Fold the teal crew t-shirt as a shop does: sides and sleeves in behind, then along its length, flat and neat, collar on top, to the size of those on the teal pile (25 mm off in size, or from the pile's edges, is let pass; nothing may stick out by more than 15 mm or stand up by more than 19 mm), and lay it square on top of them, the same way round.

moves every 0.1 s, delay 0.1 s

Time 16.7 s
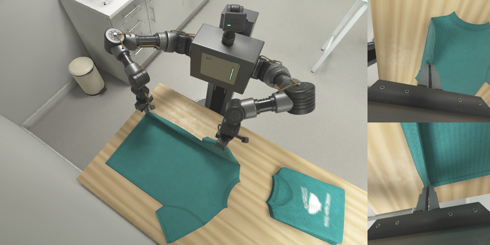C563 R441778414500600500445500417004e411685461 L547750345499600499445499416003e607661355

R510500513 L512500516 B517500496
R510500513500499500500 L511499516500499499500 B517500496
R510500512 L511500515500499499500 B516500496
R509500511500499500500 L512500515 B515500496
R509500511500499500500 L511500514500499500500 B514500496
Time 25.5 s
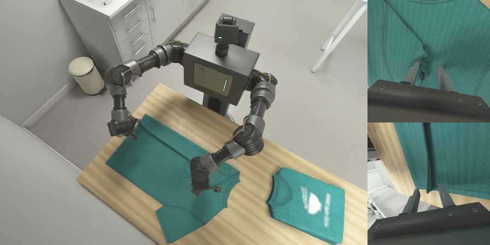C563 R429781392531582548456557431045e421690412 L519786301506599509446511416045e564695330

R491498487493500505500 L491501486493500504500
R492499487492500504500 L491501486493500504500
R492498487492500504500 L492500487493500504500
R492498487493500505500 L491500487493500505500
R492498487493500505500 L492500487494500504500
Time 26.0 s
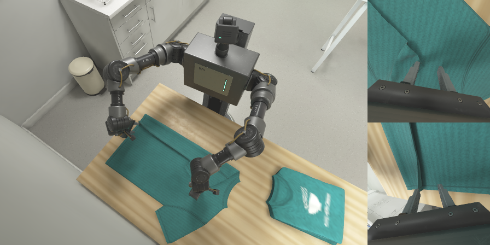C563 R424781386524589538452545425045e419688415 L515787295499600498446497416045e565696329

R493497489494501504500 L494498489496500503500
R494494491494500504500 L495493492498500501497
R492491489492500505500 L495486492499500501497
R491487485490500506497 L494481491499500501500
R489485483489500507500 L494478490
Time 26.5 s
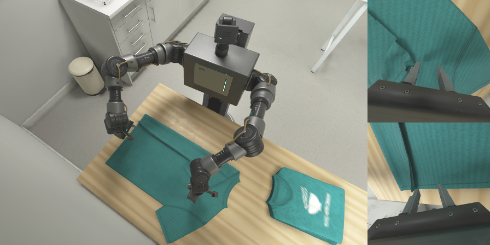C563 R421778381518594528449534421045e418685418 L512783290496600494446493416042e564696329

R489484482489500507500 L493478489499500500500
R489484482488500507500 L492478489499500500500
R488484482488500507500e493493514 L492478489499500501500
R489484483488500507500e493494513 L493478489499500501497
R489484484489500507500 L493479489
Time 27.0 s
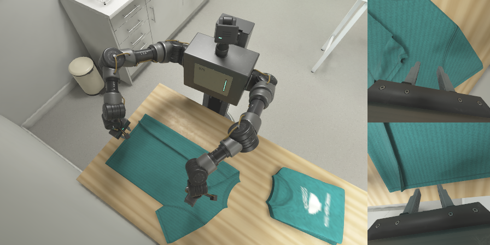C563 R415771372507599510446512417042e416680424 L509773285495600493446491416042e558692333

R491487486491500506500 L495484491499500500500
R494491490494500504500 L496489494
R497496495497500502500 L498494497499500500500
hold
hold
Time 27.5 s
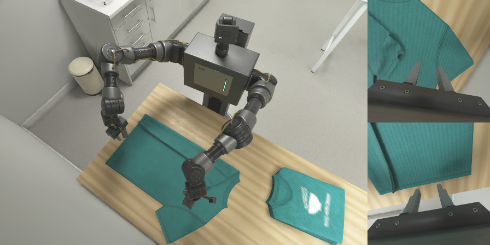C563 R412766367499600498446498416042e414678428 L506767282494599491446490417039e552692337

hold
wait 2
R505500507500500500496 L506501505
R510501516500500500492 L512501512501500500495
R517503528 L521502522
R523504537500500500493 L527503530501500499489
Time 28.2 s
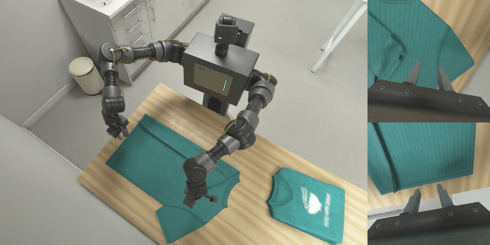C563 R414766371499600498446498416034e412677432 L509767284495600492446490416039e561688333

R527507543 L532504535501500499500
R528509545500500500494 L533507537502500499494
R527511543 L532510536503500499500
R525513540501500500495e491503519 L530513533503500499495
R521514535e493504514 L526515529503500498500
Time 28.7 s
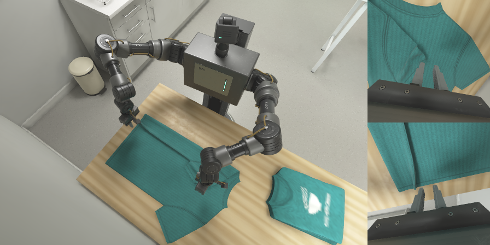C563 R427770391499600498446498416017e405679445 L524771301496600494446492416018e584685326

R518517531501500499494e493506511 L523517525503500498494
R515518525500500499500 L519518521
R512520521500500500497 L515519517502500499497
R510522516500500500500 L512521513502500499500
R507523512500500500493e494519498 L509523510503500499493e502511497
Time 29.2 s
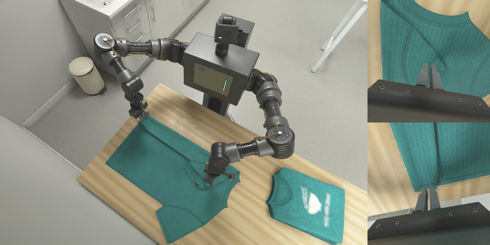C563 R435779404499600498446498416007e402683448 L534779311498600497446496416007e592689324

R503523507e494520497 L506523506
R500520504 L502520503502500499500
R499515501 L500515501501500499500
R500510500 L499511500
R499505498 L498505498
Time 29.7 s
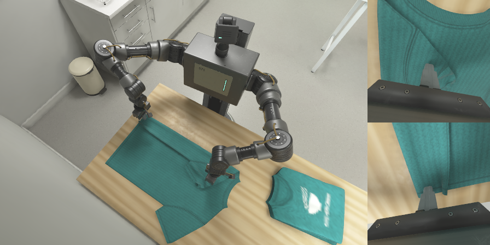C563 R436788407499600498446498416000e400690447 L536788314500600500446500416000e591693322

R498502496 L495502496
R496500493 L490500494
R494500491 L486500492
R493500488 L482500489
R492500487 L480500487499500500500
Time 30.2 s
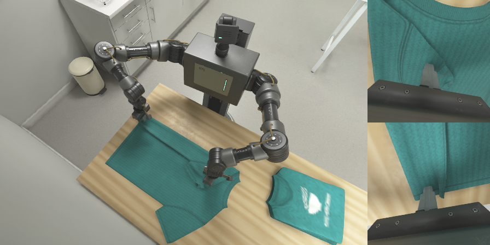C563 R435789404499600498446498416000e400691446 L532789311500600500446500416000e587694323

R492500486 L479500487
R491500487 L479500486499500501500
R491500486 L479500486499500501500
R491500486 L479500486
R491499486 L479500487
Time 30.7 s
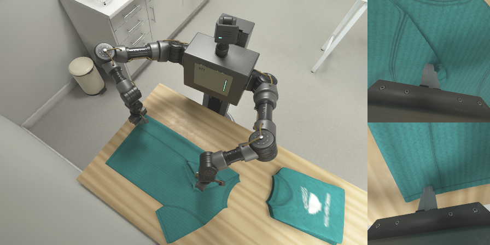C563 R431789398499600498446498416000e401691443 L522789305499600499446499416000e577696325

R491499486 L479500486499500501500
R491500486500500500500 L479500487
R492500487 L480500487
R493500488 L481501488499500500500
R493500489 L483500489
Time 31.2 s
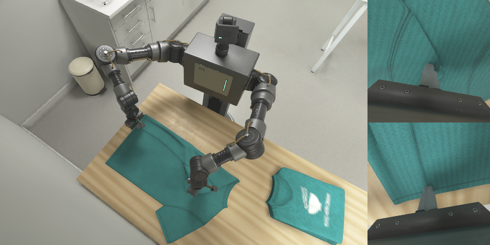C563 R426789391499600499446498416000e402692440 L512790299498600498446498416000e565699328

R495500492 L487500492
R496499494500500500510 L491499494499500501510
R497495494500500500507 L496496494499500501507
R496489492500500500515e504491497 L498490493498500501515
R494481488e506486496 L498482490498500501500
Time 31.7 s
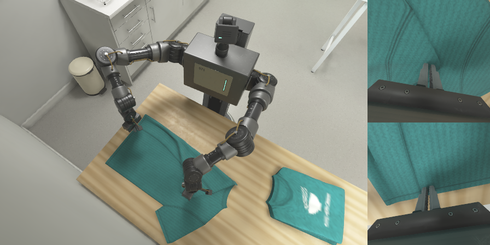C563 R424788387499600499446499416010e403691438 L506789294498600497446496416004e557701332

R492476484500500500520 L498476487498500501521
R491473482 L497473485498500501500
R490473482500500500511 L497473484498500501511
R490472481 L496473484498500502500
R491474482500500500505 L497474485497500502505
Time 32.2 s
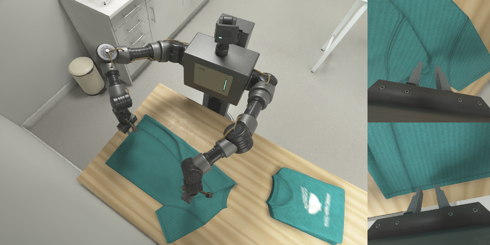C563 R419777379500600499446499416035e407684435 L505777288496600494446493416035e553696335

R492478485 L498479488
R495484490 L499485491
R497491495 L499491495
L499496498
hold
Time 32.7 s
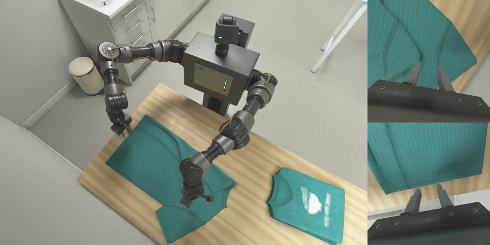C563 R416768374500600499446499416040e410680433 L504769283495600492446490417040e550695337

hold
hold
L499502504500500500503
L497503508500500500506
R500500500 L494505515501500499500
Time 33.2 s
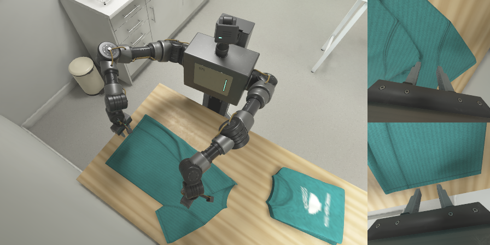C563 R416768373499600499446499416040e410680433 L504770284495600492446490417045e551694337

L493507520502500499504
L491509523503500498500
L491510523503500498504
L490510525503500498500
L491509524503500498504e497499503
